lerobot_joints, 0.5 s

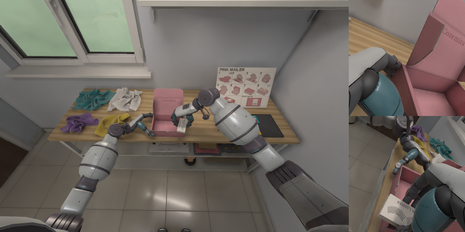R joints 44 29 -38 102 64 -78 -35, 609 -37 884, 0 -1 -100, 20 98 -1, 44, tips 21 25 153, 30 89 154, 6 89 155. L joints 19 23 -9 88 83 -45 5, 664 148 797, 2 -89 -46, -100 -2 0, 119, tips 21 20 147, 30 -136 150, 6 -130 154. Torso joints 540. Base. Head 1 50. Camera 142 1 1514, 64 1 -77, 2 -100 0
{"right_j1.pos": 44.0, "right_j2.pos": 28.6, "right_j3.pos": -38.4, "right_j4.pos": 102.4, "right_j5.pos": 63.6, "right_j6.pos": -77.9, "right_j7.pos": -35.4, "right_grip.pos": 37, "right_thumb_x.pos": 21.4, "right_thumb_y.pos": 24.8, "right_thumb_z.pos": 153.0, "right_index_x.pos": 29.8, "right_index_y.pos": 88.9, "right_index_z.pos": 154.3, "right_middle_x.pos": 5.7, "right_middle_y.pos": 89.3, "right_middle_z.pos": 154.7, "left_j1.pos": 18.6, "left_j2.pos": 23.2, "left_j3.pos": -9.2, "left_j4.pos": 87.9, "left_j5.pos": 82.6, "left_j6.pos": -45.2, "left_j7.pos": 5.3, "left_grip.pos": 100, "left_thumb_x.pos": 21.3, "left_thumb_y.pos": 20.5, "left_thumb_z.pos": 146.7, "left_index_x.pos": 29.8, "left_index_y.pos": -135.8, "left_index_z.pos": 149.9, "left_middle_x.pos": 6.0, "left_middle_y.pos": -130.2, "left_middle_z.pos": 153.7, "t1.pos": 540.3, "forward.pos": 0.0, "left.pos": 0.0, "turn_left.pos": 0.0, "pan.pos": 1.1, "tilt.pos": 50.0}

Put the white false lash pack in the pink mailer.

{"right_j1.pos": 50.8, "right_j2.pos": 19.2, "right_j3.pos": -43.8, "right_j4.pos": 90.4, "right_j5.pos": 64.7, "right_j6.pos": -78.8, "right_j7.pos": -43.8, "right_grip.pos": 24, "right_thumb_x.pos": 22.7, "right_thumb_y.pos": 41.1, "right_thumb_z.pos": 150.0, "right_index_x.pos": 29.7, "right_index_y.pos": 78.5, "right_index_z.pos": 152.3, "right_middle_x.pos": 5.8, "right_middle_y.pos": 83.0, "right_middle_z.pos": 153.2, "left_j1.pos": 18.6, "left_j2.pos": 23.3, "left_j3.pos": -9.3, "left_j4.pos": 88.2, "left_j5.pos": 82.2, "left_j6.pos": -45.1, "left_j7.pos": 5.7, "left_grip.pos": 99, "left_thumb_x.pos": 19.8, "left_thumb_y.pos": 11.7, "left_thumb_z.pos": 148.6, "left_index_x.pos": 29.6, "left_index_y.pos": -123.6, "left_index_z.pos": 154.0, "left_middle_x.pos": 5.4, "left_middle_y.pos": -123.1, "left_middle_z.pos": 154.6, "t1.pos": 540.3, "forward.pos": 0.0, "left.pos": 0.0, "turn_left.pos": 0.0, "pan.pos": 1.1, "tilt.pos": 49.9}
